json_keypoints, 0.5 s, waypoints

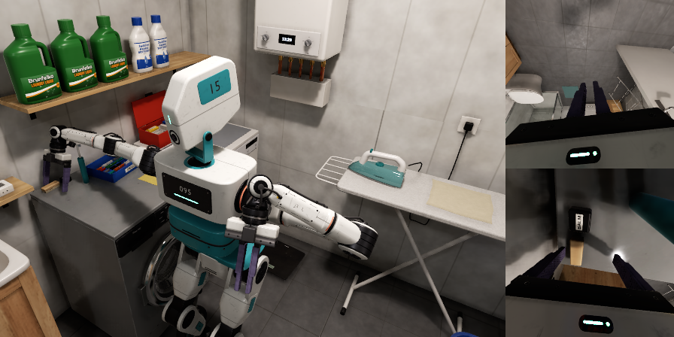R 140 -828 29, 36 3 -93, -9 100 0, 118. L 324 333 246, 49 13 -86, -26 97 0, 18. Base. Camera 828 633 939, -75 -42 -51, -51 86 3
{"right": {"points": [97.2, -831.6, 140.6, 146.0, -896.2, 28.3, 133.9, -758.8, 28.7]}, "left": {"points": [265.7, 316.8, 349.2, 319.3, 351.1, 245.8, 329.1, 314.8, 245.6]}, "base": [0.0, 0.0, 0.000]}

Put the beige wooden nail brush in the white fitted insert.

{"right": {"points": [97.2, -832.0, 140.5, 144.6, -875.7, 28.4, 135.2, -779.5, 28.6]}, "base": [-0.2, 0.0, 0.000]}
